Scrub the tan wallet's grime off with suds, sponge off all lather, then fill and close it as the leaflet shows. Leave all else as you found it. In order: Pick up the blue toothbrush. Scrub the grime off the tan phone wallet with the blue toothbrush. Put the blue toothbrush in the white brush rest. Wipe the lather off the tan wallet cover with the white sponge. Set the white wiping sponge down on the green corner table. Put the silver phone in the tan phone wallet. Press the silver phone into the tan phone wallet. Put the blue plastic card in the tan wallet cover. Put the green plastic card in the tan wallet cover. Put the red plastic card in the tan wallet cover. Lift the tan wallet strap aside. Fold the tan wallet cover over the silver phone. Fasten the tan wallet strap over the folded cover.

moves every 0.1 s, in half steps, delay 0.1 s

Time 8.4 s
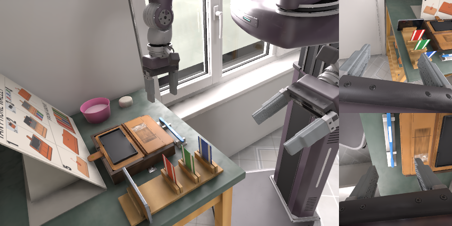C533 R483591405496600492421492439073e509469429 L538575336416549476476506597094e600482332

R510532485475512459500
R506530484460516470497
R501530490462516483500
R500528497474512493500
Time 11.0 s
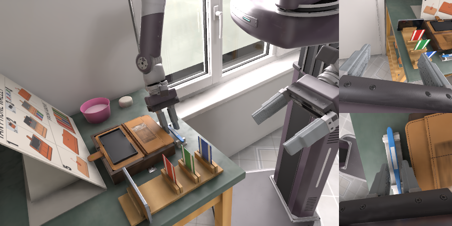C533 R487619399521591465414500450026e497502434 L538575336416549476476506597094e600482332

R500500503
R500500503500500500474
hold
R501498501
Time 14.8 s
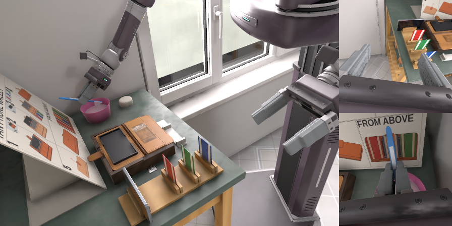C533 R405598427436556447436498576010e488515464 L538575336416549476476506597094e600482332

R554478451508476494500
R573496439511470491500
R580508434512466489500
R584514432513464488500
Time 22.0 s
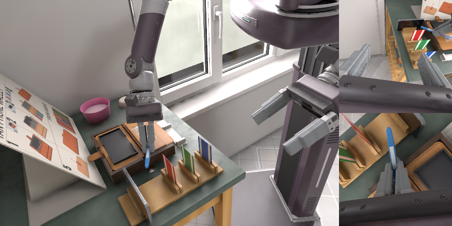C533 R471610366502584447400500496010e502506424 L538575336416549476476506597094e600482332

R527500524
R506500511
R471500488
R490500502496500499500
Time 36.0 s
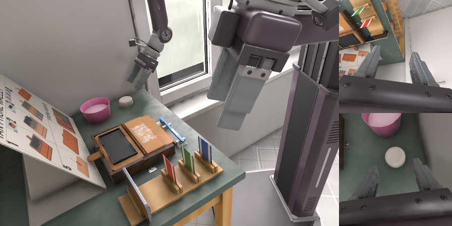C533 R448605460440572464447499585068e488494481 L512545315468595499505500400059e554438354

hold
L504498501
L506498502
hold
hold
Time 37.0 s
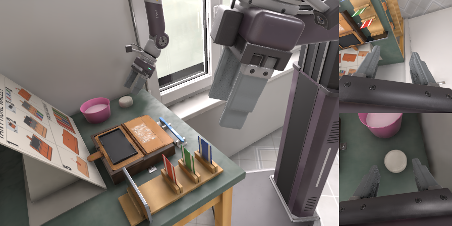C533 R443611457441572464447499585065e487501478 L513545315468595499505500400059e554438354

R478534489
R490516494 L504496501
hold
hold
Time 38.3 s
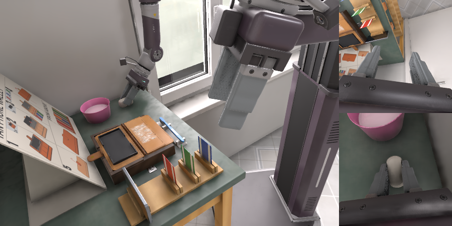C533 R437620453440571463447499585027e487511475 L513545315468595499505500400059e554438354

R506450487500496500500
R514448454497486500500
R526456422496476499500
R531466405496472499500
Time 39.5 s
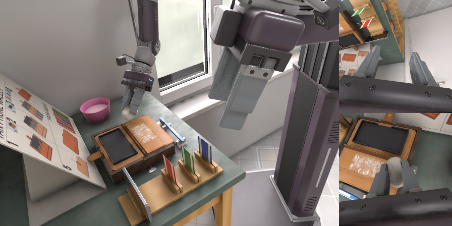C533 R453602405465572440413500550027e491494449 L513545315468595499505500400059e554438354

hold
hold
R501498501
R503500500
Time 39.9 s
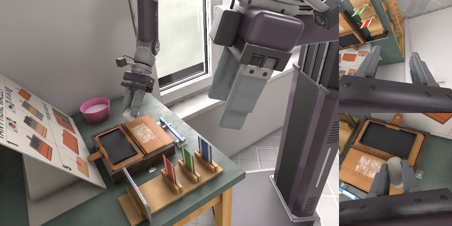C533 R454602403467572439412499547027e492494446 L513545315468595499505500400059e554438354

R505516494
R508532491499500499500
R507534495
R504522496
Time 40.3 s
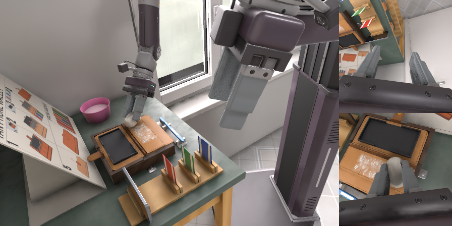C533 R455606401467572439412500547027e492497445 L513545315468595499505500400059e554438354

R517510478499500501500
R531502456
R538500445
R538500445
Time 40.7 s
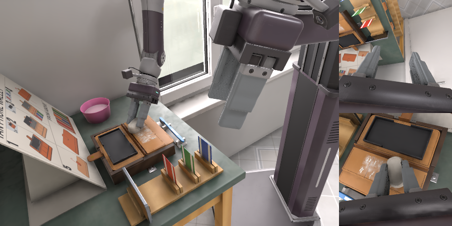C533 R459609395467571438412500547027e494501441 L513545315468595499505500400059e554438354

R538500445e521500452 Le500502500
R538500445
R538500445
R535498448
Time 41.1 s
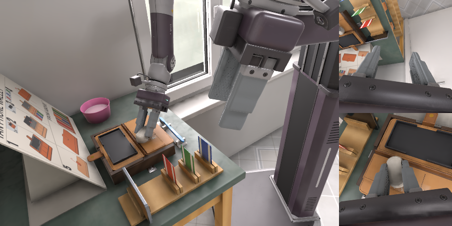C533 R467609382467572439412499547027e500500430 L513545315468595499505500400059e554438355

R529498473
R519498503
R496498531
R476498551
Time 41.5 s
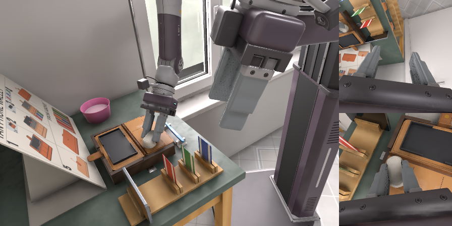C533 R472609378467571438412499547027e504500425 L513545315468595499505501400059e554438355

R467498559
R465500560
R467498559
R467498559
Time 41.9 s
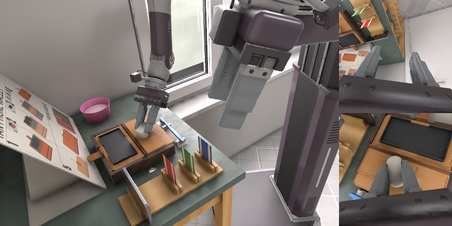C533 R464609391467571438412500547027e498500434 L513545315468595499505500400059e554438355

R465498557
R467496556
R477480547500506500500
R484466542501516501500
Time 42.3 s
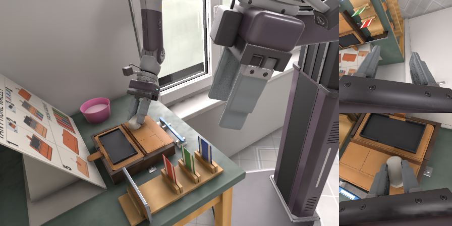C533 R457608402467571438412500547027e492500444 L513545315468595499505500400059e554438355

R478468561501530501500
R470480583501542501500
R471490584500542500500
R479494567500534500500
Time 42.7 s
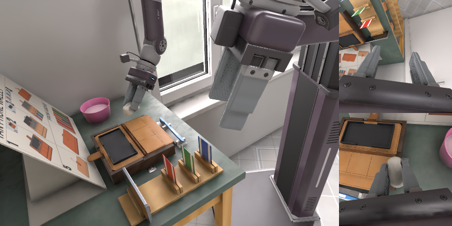C533 R451603416453572448426499567027e491493450 L513545315468595499505501400059e554438355

R488496538500520500500
R498498514
hold
hold
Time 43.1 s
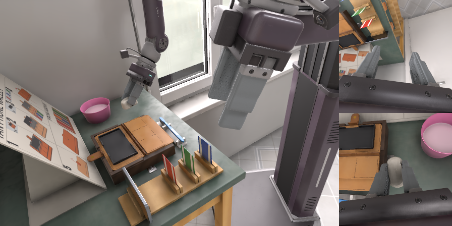C533 R449602423447572454434500575027e491492453 L513545315468595499505500400059e554438355

hold
hold
R490506526500504500500
R479512554497510500500
R473518572496512499500
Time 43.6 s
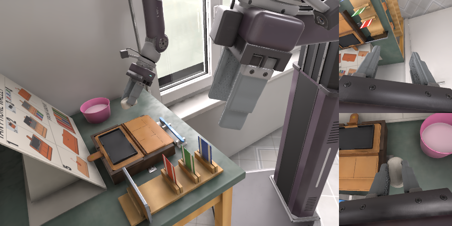C533 R448603425447572455435499576027e490493455 L513545315468595499505500400059e554438355

R471522584497512500500
R469524590500512500500
R470526585503514500500
R476534569504512501500
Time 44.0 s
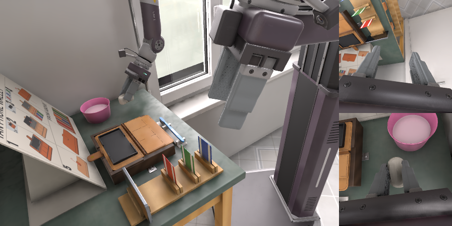C533 R441608442443571458442501581027e487499468 L513545315468595499505500400059e554438355

R483540549
R493540526503504503500
R501532508
R504518501
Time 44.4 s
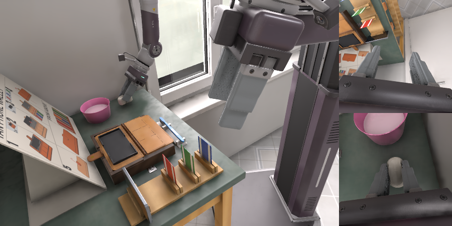C533 R437616453440571463447499585027e487507475 L513545315468595499505500400059e554438355

R503508500500500500539
R501502501
hold
hold
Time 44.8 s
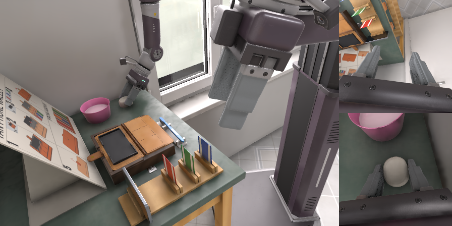C533 R437619453440571463447499585063e487510475 L513545315468595499505500400059e554438355

R501494501
R509478505
R516464509
R515474508
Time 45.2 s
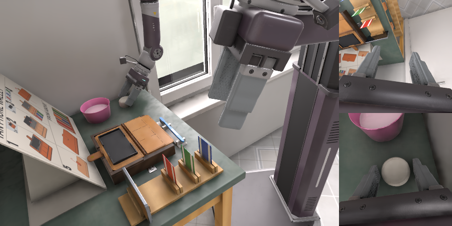C533 R437617454440571464447499585066e487508475 L513545315468595499505500400059e554438355

R506490502
hold
hold
hold
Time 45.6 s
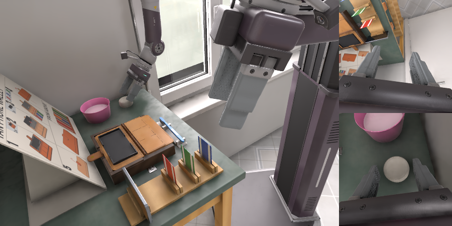C533 R439614454440571464447499585066e487505476 L513545315468595499505500400059e554438355

R504472501
R511446502
R536432508
R562428515500498500503
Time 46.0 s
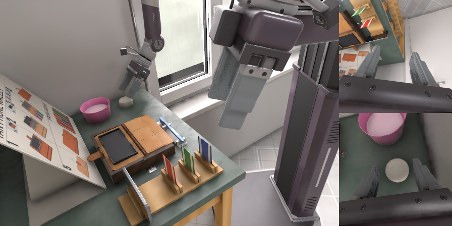C533 R440609454440571464447499585066e487499476 L513545315468595499505500400059e554438355

R576432519
R581440521
R570452517
R555462514
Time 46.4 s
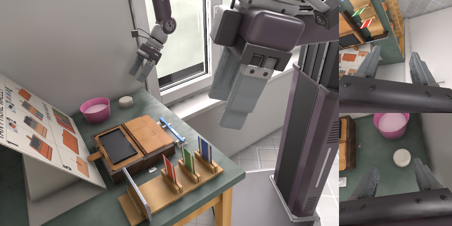C533 R455594458440571463447498585069e492484480 L513545315468595499505500400059e554438355

R530478508
R511492502499502499500
hold
R503500500500500500500
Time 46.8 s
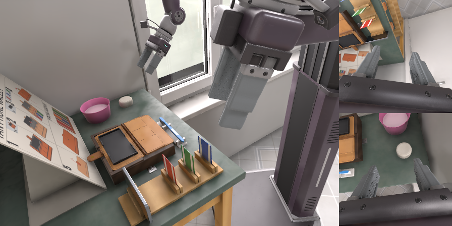C533 R462589460440571464447499585069e494479482 L513545315468595499505500400059e554438354

hold
hold
R501498501
B498503495
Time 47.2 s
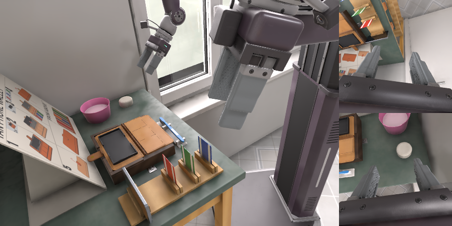C533 R462589460440571464447499585069e494479482 L513545315468595499505500400059e554438355

B494507487
B489513478
B485518469
B481523459
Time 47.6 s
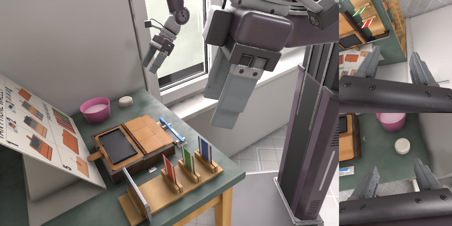C533 R467590462439571466451499587069e499479482 L511545315468595500500500400059e554438353

B477528451
B474532444
B471536438
B469539432
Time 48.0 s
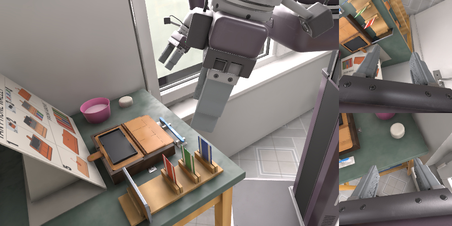C533 R485589467434571476465499594069e518479482 L505545315468595505485500401059e554438346

B468542427
B466545424
B464546421
B464547419
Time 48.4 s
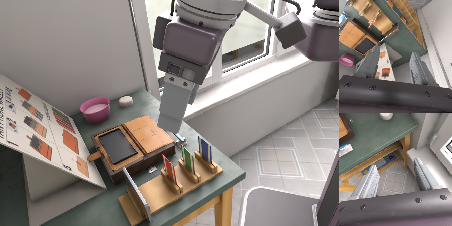C533 R510589469430571491487499599069e545479476 L496545316470595512463500407059e550438336

B464548419
B464547420
B465546421
B467544424
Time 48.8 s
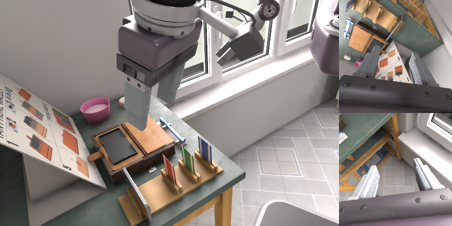C533 R538589464430571509512499599069e574479463 L487545319474595519442500419059e545438325

B468542428
B470539433
B472535439
B475531446
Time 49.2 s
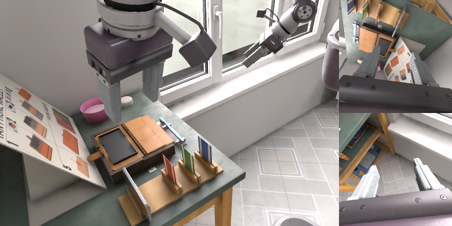C533 R561589454434571524533499594069e596479445 L480545323479595524426500433059e537438317

B478526454
B482522461
B486517470
B490512479
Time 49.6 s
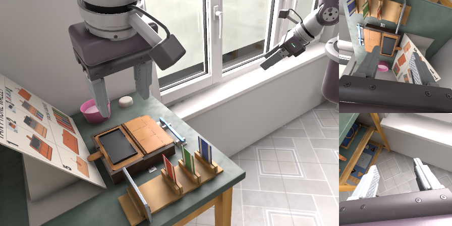C533 R574589446438571532545499589069e608479431 L476545327482595527417500444059e532438313

B495506489
hold
hold
hold
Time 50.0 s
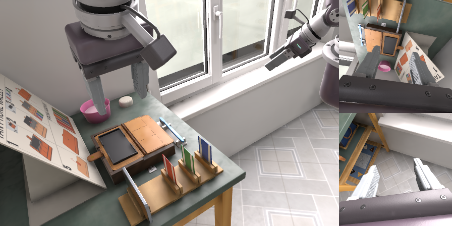C533 R576589444439571534548499588069e611479427 L475545328483595528416500446059e530438312

hold
hold
hold
R501504499 L501504499
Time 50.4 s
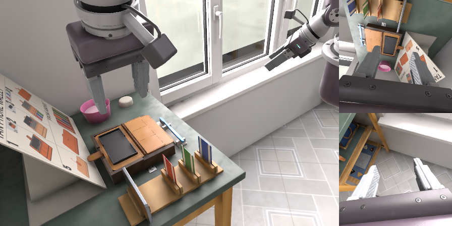C533 R576589444439571534548499588069e611479427 L475545328483595527416500446059e530438312

R503516500e500518500 L503516500e500518500
R503530500e501530499 L503528500e503532500
R501540499e500540500 L501538499e500540500
R500548500e497550503 L501548499e494544500
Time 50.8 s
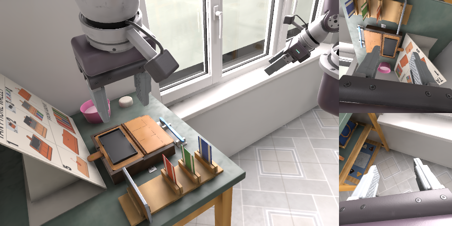C533 R576594444439571534548499588069e611483427 L475550328483595527416500446059e530442312

R501548499e499550501 L501548499e494546500
R501544499e500546500 L501544499e500544500
R503540500e500542500 L501540499e503544500
R503542500e500544500 L504542498e500544500
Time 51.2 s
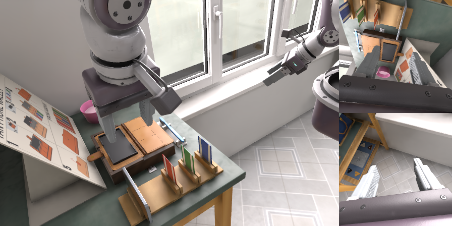C533 R576605444439571534548499588069e611494427 L475561328483595527416501446059e529451312

R501542499e500544500 L504542498e500542500
R503540497e500542500 L501540499e500542500
R503538497e500540500 L501536499e503542500
R501538499e500540500 L501538499e503542500
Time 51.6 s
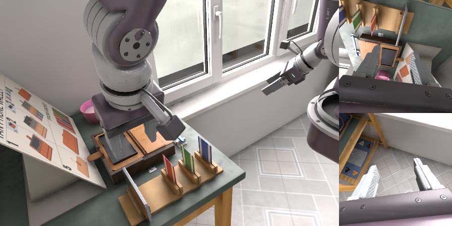C533 R576615444439571534548499588069e611503427 L475570328483595527416500446059e529461312

R501540499e500542500 L501540499e500544500
R501542499e500544500 L501542499e500544500
R501540499e501542499 L501540499e500542500
R501532501e503532497 L501532499e506536500
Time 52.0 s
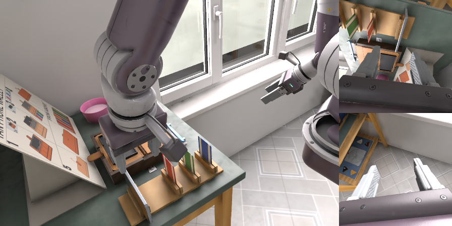C533 R576624444439571534548499588069e611512428 L475579328483595527416500446059e529470312

R501518501e503520497 L503518500e507526501
R501506499
hold
hold
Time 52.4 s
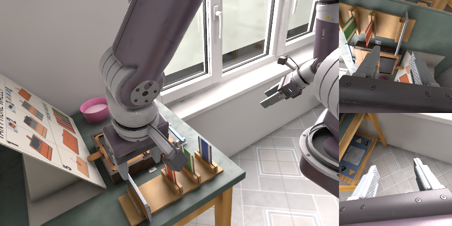C533 R576627444439571534548499588069e611517427 L475583328483595527416500446059e530476312

hold
L501500499
L500506497
L486526495501500501500
L476546494503500503500
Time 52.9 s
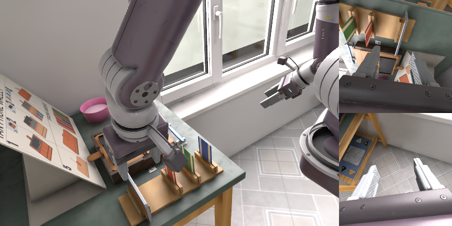C533 R576628444439571534548499588069e611517427 L475583328483595527416500446059e530476312

L483560495503500503500
L493558496
L500534497
L504510498499502501500
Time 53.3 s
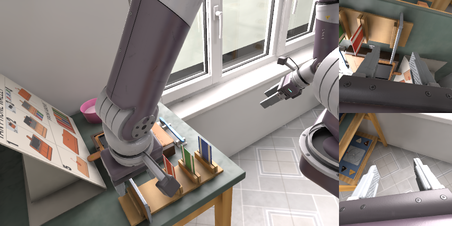C533 R576628444439571534548499588069e611517427 L471595328482594529416501446059e521484311

hold
hold
hold
hold
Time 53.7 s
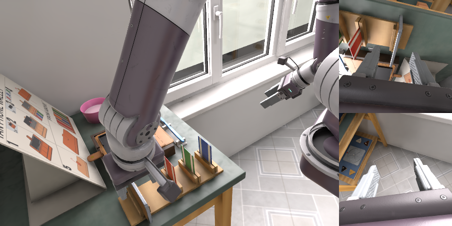C533 R576628444439571534548499588069e611517427 L471597328482594529415500447059e520485311

L500498500
hold
hold
L500502503500500500471
L489516522
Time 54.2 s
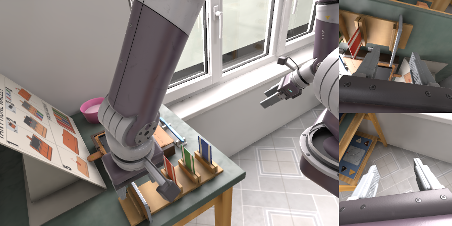C533 R576628444439571534548499588069e611517427 L471597328482594529415500447059e520485312

L478534540
L480544538
L487542526501500501500
L495528512
